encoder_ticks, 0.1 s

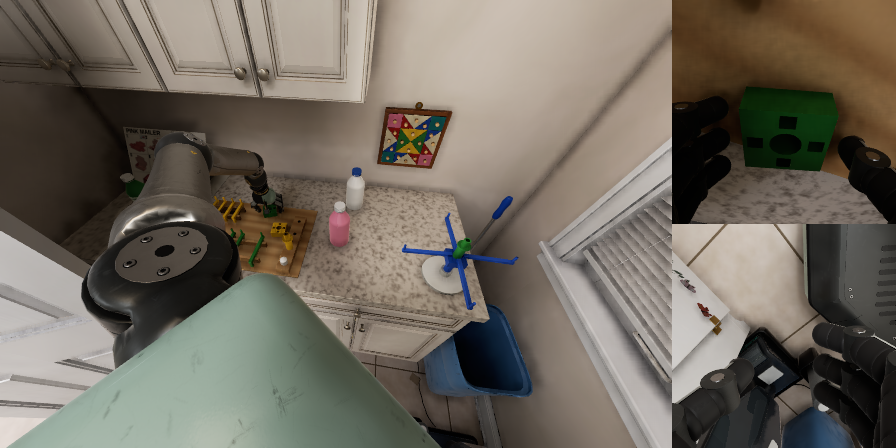R joints 12 29 -122 48 4 -17 26, 60 -326 559, -1 0 -100, 0 100 0, 40, tips 0 -30 145, 23 28 146, 0 28 146, -23 28 146. L joints 77 75 -123 55 -36 9 50, 418 788 955, 17 24 -96, -84 54 -1, 74, tips 0 47 145, 23 -45 147, 0 -45 147, -23 -45 147. Torso joints 940. Base. Head 45 48. Camera 109 58 1665, 47 47 -75, 70 -71 0
2181,2381,657,2595,2098,1856,2349,40,0,-30,145,23,28,146,0,28,146,-23,28,146,2925,2900,644,2669,1638,2154,2616,74,0,47,145,23,-45,147,0,-45,147,-23,-45,147,940,0,0,2048,2556,2594

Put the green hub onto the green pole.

2181,2380,657,2594,2098,1856,2349,40,0,-30,145,23,28,146,0,28,146,-23,28,146,2912,2894,644,2668,1649,2147,2624,75,0,47,145,23,-45,147,0,-45,147,-23,-45,147,940,0,0,2048,2555,2594
